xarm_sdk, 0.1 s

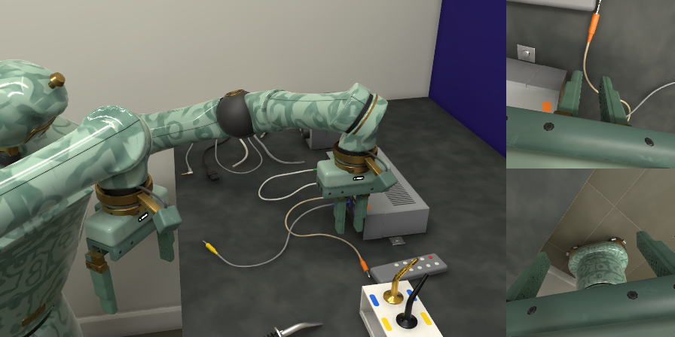R 554 -59 102, 0 0 -100, 0 -100 0, 110. L 743 260 52, -1 1 -100, -77 -64 0, 22. Camera 975 -460 574, -44 76 -48, 87 49 -3
right.set_servo_cartesian([553.7, -59.2, 102.0, 180.0, 0.1, -0.2])
right.set_gripper_position(850)
left.set_servo_cartesian([742.6, 259.9, 51.8, 179.9, 0.5, -50.5])
left.set_gripper_position(173)

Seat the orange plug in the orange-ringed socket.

right.set_servo_cartesian([553.9, -59.3, 101.3, 180.0, 0.1, -0.2])
left.set_servo_cartesian([743.3, 258.9, 51.0, 179.9, 0.5, -50.6])
